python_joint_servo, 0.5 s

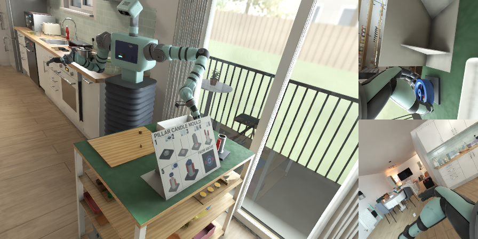R joints -23 25 18 140 49 -43 91, 370 -324 330, 72 66 -20, 68 -73 3, 81, tips 13 -10 103, 18 89 104, 3 90 105. L joints -24 102 -20 108 54 -69 103, 232 651 166, -35 32 -88, -69 -73 1, 53, tips 13 -6 105, 20 -72 105, 5 -72 105. Torso joints 368. Base. Camera 1422 911 723, -87 -28 -42, -37 92 16
right.servo_j([-0.401, 0.443, 0.319, 2.450, 0.851, -0.746, 1.594])
right.gripper.move(0.081)
right.move_thumb(0.013, -0.010, 0.103)
right.move_index(0.018, 0.089, 0.104)
right.move_middle(0.003, 0.090, 0.105)
left.servo_j([-0.415, 1.783, -0.357, 1.878, 0.935, -1.212, 1.802])
left.gripper.move(0.053)
left.move_thumb(0.013, -0.006, 0.105)
left.move_index(0.020, -0.072, 0.105)
left.move_middle(0.005, -0.072, 0.105)
torso.move(0.368)
base.move(0.000, 0.000, 0.000)

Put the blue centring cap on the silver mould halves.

right.servo_j([-0.402, 0.442, 0.319, 2.452, 0.850, -0.747, 1.595])
left.servo_j([-0.607, 2.080, -0.558, 1.633, 0.771, -0.550, 1.820])
left.gripper.move(0.039)
left.move_thumb(0.013, -0.011, 0.105)
left.move_index(0.020, -0.070, 0.105)
left.move_middle(0.005, -0.070, 0.105)
